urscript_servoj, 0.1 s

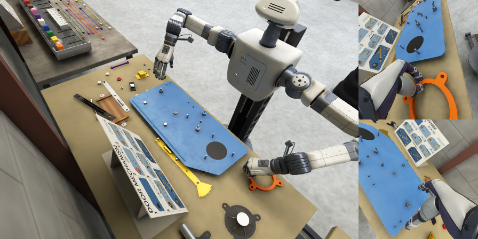R joints 97 88 -77 131 91 -70 20, 420 -301 162, -1 0 -100, 90 43 0, 96, tips 15 -12 123, 21 106 124, 4 106 125, -13 107 122, -28 104 102. L joints 55 89 -64 116 109 -52 -43, 425 336 15, 0 0 -100, -50 87 0, 4, tips 17 -35 124, 23 -54 125, 9 -54 125, -10 -40 58, -21 -40 53. Torso joints 615. Base. Camera 946 403 826, -43 -47 -77, -78 62 6
servoj([1.6855, 1.5336, -1.3467, 2.2916, 1.5868, -1.2154, 0.3569]) # right
rq_move(0) # right
set_thumb([0.015, -0.012, 0.123]) # right
set_index([0.021, 0.106, 0.124]) # right
set_middle([0.004, 0.106, 0.125]) # right
set_ring([-0.013, 0.107, 0.122]) # right
set_little([-0.028, 0.104, 0.102]) # right
servoj([0.9544, 1.5477, -1.1219, 2.0292, 1.9064, -0.9012, -0.7421]) # left
rq_move(244) # left
set_thumb([0.017, -0.035, 0.124]) # left
set_index([0.023, -0.054, 0.125]) # left
set_middle([0.009, -0.054, 0.125]) # left
set_ring([-0.010, -0.040, 0.058]) # left
set_little([-0.021, -0.040, 0.053]) # left
set_torso([0.615])
set_base([0.000, 0.000, 0.0000])

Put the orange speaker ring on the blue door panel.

servoj([0.9553, 1.5473, -1.1212, 2.0287, 1.9071, -0.9036, -0.7413]) # left
rq_move(255) # left
set_thumb([0.018, -0.063, 0.112]) # left
set_index([0.020, -0.043, 0.120]) # left
set_middle([0.005, -0.040, 0.118]) # left
set_ring([-0.010, -0.041, 0.057]) # left
set_little([-0.021, -0.041, 0.052]) # left
set_base([0.000, 0.000, 0.0001])
